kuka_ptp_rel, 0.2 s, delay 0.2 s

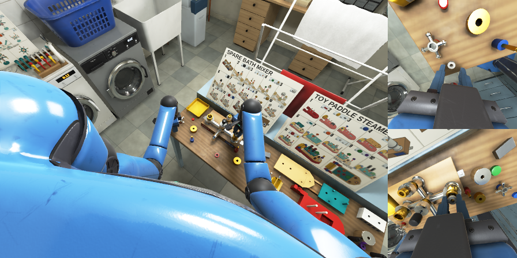R joints -21 21 83 0 -104 51, 530 -38 118, 0 0 -100, -50 -87 0, 21. L joints 13 6 91 0 -98 -63, 463 306 47, -1 0 -100, -76 -65 1, 35. Torso joints 811. Base. Camera 90 25 868, 44 18 -88, 39 -92 0

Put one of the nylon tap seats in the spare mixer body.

R: PTP_REL {A1 0.00, A2 -0.14, A3 -0.22, A4 -0.01, A5 0.40, A6 0.00}
R: GRIP(16.1)
L: PTP_REL {A1 -0.02, A2 0.04, A3 -2.15, A4 0.00, A5 2.15, A6 0.02}
